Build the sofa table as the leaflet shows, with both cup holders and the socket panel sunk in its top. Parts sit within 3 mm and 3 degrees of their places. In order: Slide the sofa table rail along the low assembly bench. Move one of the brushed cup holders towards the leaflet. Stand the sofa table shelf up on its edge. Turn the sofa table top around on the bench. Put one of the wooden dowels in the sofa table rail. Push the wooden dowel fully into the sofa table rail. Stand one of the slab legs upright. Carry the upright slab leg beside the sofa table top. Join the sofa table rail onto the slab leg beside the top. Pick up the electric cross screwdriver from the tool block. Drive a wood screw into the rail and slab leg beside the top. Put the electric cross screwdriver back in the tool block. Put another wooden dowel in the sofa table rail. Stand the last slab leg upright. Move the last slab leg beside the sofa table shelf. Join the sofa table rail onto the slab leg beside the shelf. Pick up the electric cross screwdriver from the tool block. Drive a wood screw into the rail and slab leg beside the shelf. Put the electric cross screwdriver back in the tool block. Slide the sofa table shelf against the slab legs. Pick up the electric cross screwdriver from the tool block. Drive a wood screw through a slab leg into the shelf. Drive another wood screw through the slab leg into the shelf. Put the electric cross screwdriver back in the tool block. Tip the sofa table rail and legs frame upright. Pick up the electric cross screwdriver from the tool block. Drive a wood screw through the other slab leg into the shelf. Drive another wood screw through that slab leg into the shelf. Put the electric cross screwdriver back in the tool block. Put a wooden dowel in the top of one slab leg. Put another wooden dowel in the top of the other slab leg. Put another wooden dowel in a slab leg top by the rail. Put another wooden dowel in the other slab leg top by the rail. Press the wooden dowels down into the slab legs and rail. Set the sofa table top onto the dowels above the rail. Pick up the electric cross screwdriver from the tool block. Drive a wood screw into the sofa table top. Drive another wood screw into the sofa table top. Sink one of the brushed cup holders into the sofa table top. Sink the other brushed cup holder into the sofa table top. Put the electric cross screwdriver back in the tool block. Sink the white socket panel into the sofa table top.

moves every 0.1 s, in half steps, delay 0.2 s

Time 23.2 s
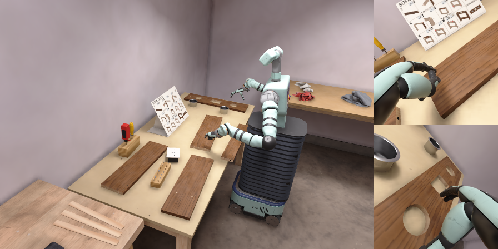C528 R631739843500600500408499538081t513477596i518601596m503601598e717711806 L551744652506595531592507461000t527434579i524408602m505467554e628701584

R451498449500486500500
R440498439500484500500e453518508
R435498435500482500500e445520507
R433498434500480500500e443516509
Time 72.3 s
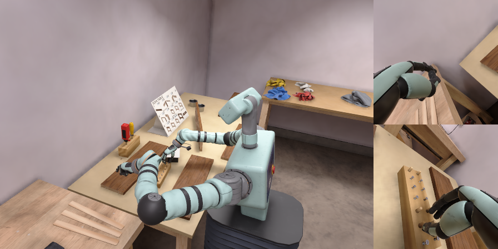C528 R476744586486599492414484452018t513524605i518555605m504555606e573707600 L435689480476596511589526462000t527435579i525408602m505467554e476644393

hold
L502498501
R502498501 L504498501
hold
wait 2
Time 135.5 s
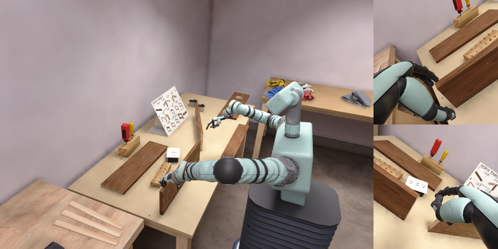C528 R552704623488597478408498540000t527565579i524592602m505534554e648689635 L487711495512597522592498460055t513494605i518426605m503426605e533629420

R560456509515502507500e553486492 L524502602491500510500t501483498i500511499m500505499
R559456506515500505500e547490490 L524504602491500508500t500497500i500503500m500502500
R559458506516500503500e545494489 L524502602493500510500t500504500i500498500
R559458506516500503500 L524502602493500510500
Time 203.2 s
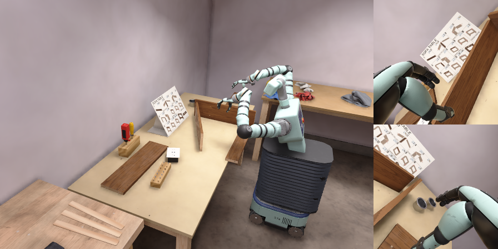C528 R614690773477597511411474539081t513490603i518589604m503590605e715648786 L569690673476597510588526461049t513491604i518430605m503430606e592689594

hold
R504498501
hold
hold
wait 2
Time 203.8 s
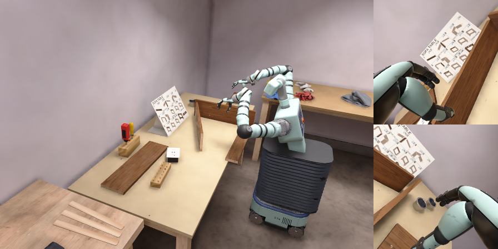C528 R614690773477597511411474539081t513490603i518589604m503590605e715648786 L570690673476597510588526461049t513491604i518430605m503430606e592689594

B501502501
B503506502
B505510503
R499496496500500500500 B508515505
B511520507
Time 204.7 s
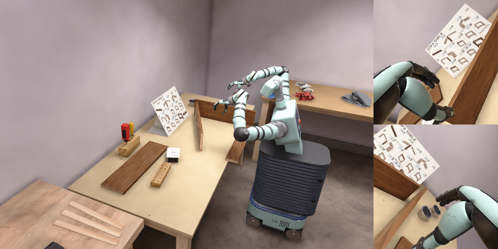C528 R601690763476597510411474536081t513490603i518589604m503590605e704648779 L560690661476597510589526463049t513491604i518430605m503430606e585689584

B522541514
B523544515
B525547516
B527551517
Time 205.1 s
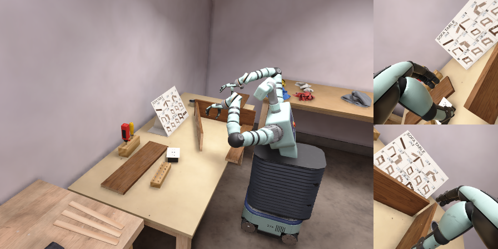C528 R582690746476597509409474533081t513490603i518589604m503590605e685648767 L545690643475597509591526467049t513491604i518430605m503430606e574689568

B528554518
B529556519
B530558520
B531560520
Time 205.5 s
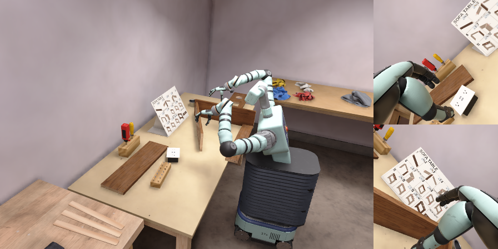C528 R558690722476597508407474528081t513490603i518589604m503590605e661648750 L526690617475597507592526472049t513491604i518430605m503430606e560689544

B532562521
B532563521
B533563521
B533564522
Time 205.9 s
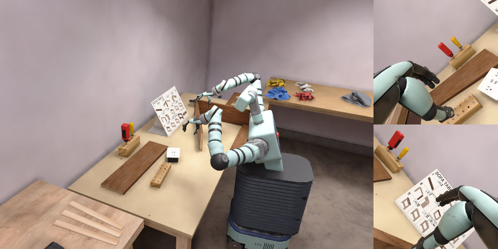C528 R531690692475597506406474522081t513490603i518589604m503590605e632648727 L506690585475597506594526478049t513491604i518430605m503430606e545689515

B533564522
B533563521
B532563521
B532562521
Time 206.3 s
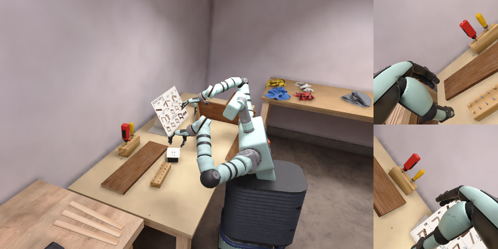C528 R505690659475597505405474515081t513490603i518589604m503590605e604648700 L487690550474597504595526484049t513491604i518430605m503430606e531689484

B532561520
B530559520
B529557519
B528554518
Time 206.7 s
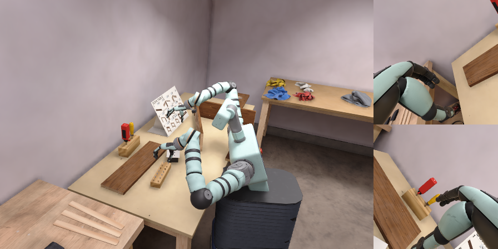C528 R482690625475597503404474509081t513490603i518589604m503590605e578648673 L471690516474597502596526490049t513491604i518430605m503430606e519689452

B527552518
B526549517
B524545515
R503498503 B522542514
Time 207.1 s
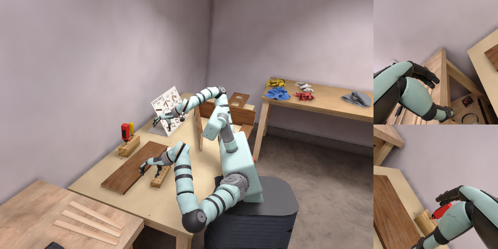C528 R464690595474597502403474504081t513490603i518589604m503590605e556648647 L460690485474597501596526496049t513491604i518430605m503430606e511689423

B520538513
B518534512
B516530510
B514526508
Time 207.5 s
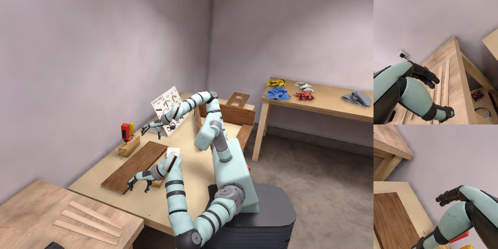C528 R451690571474597501403474499081t513490603i518589604m503590605e540648627 L452690461474597500597526500049t513491604i518430605m503430606e505689401

B511522507
B509517506
B507512504
B504507502
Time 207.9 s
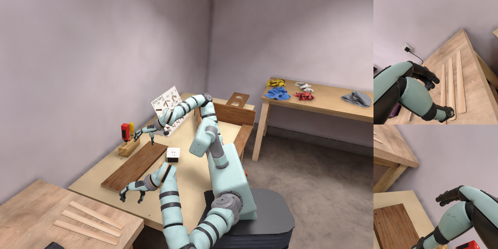C528 R444690557474597500403474497081t513490603i518589604m503590605e531648613 L447690447474597499597526502049t513491604i518430605m503430606e502689387

hold
hold
hold
hold
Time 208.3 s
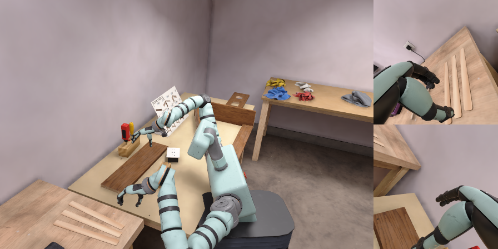C528 R443690553474597500403474496081t513490603i518589604m503590605e528648609 L446690443474597499597526503049t513491604i518430605m503430606e501689382

hold
hold
hold
hold
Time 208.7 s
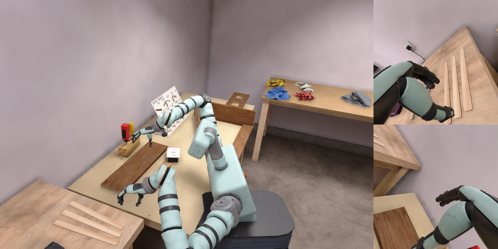C528 R443690554474597500403474496081t513490603i518589604m503590605e528648609 L446690444474597499597526503049t513491604i518430605m503430606e501689383

hold
R497498510t500507501i500493501m500495500
R491500522500502500500e487516515
R483500541501506498500m500495500e481528525
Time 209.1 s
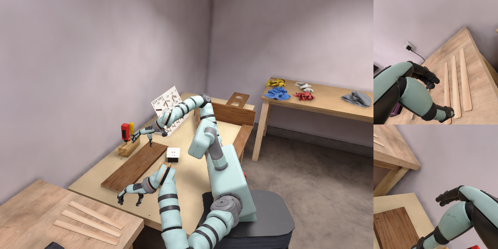C528 R443690554474597500403474496081t513490603i517588604m503590605e528648609 L446690444474597499596526503049t513491604i518430605m503430606e501689383

R475502557499506497500i501500500m500501500
R466504573499508497500t500506501i500496501m500498500
R460504584501510498500t500501500i500499500m500497500
R458504590501510498500t500499500
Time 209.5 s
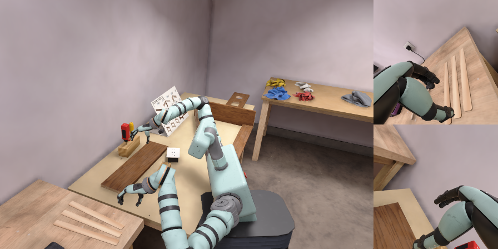C528 R437691564476597500403476500074t513497604i518582605m503585605e526654615 L446690444474597499597526503049t513491604i518430605m503430606e501689383

R455504593499512497500
R455506595499512496500i500501500
R455506595501510496500
R455504593501510498500
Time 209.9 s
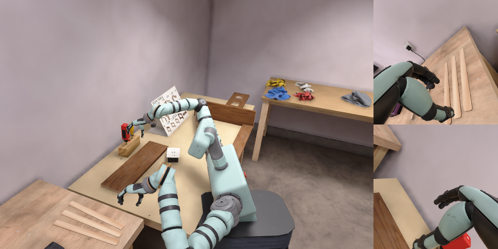C528 R427693585479598501403479508072t513497604i518581605m503582605e525660620 L446690444474597499596526503049t513491604i518430605m503430606e501689383

R455502593501512498500
R455504593501512498500
R456504591501512498500
R456504591501512498500
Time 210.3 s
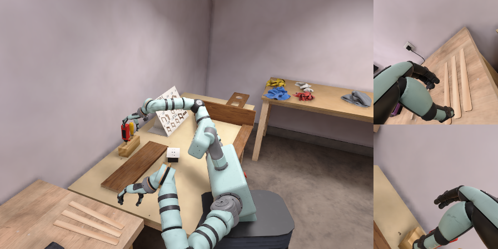C528 R417695606483598502403483516072t513497604i518581606m503582605e521661619 L446690444474597499596526503049t513491604i518430605m503430606e501689383

R455502586503510499500
R461502574502508501500
R471500558502508501500
R478498541502506501500e454528481
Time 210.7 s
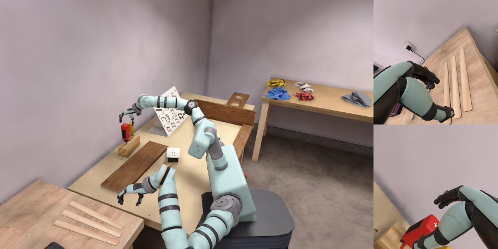C528 R407697626486599503404485524072t513497604i518581606m503582605e511662614 L446690444474597499596526503049t513491604i518430605m503430606e501689383

R486498525
R496498511500502500500
hold
R503496497
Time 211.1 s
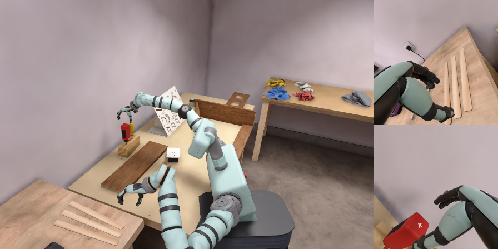C528 R402698635486599503405486527072t513497604i518581606m503582605e502667611 L446690444474597499597526503049t513491604i518430605m503430606e501689382

hold
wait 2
R504496495
hold
R506496496
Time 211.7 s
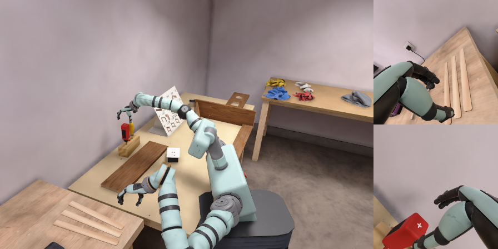C528 R402698635486599503405486527072t513497604i518581606m503582605e502667610 L446690444474597499597526503049t513491604i518430605m503430606e501689382

hold
hold
hold
R505504497
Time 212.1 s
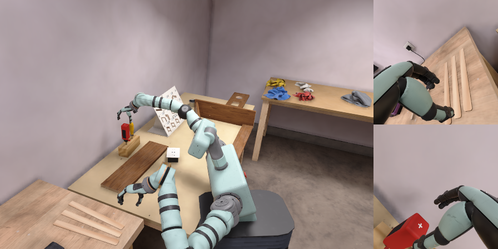C528 R402697634486599503405486527072t513497604i518581606m503582605e502667610 L446690444474597499597526503049t513491604i518430605m503430606e501689382

R505514497
R504526499501502503500e503514511
R504538499
R504542499
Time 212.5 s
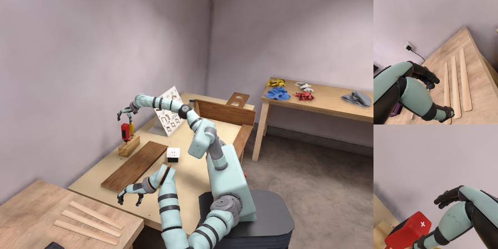C528 R402700634486599503405486528072t513497604i518581606m503582605e503667611 L446690444474597499597526503049t513491604i518430605m503430606e501689382

R503540497499502502500
R505538497
R505532497502502501500
R504526499
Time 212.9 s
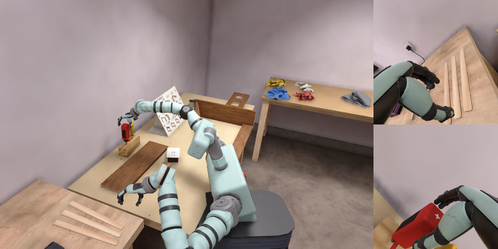C528 R402710634485599504406484529072t513497604i518581606m503582605e504670614 L446690444474597499596526503049t513491604i518430605m503430606e501689383

R503522499
R503514499
R503506497
hold
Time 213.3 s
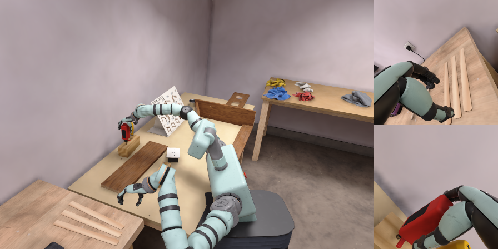C528 R402717635485599505406484530072t513497604i518581606m503582605e504671615 L446690444474597499597526503049t513491604i518430605m503430606e501689383

R505498497
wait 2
Rt500503500i500501500m500498500
Rt500505500m500495500
Rt500505500
Rt500505500m500495500
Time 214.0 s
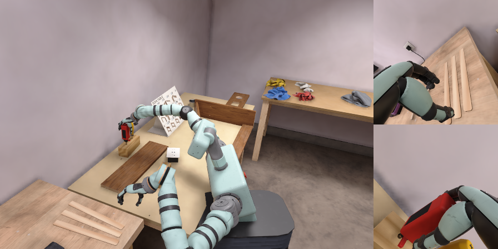C528 R402718634485599505406484530071t513498605i518582605m503581605e504671615 L446690444474597499597526503049t513491604i518430605m503430606e501689383

Rt500505500m500495500
Rt500505500m500495500
Rt500505500m500495500
Rt500504500m500495500
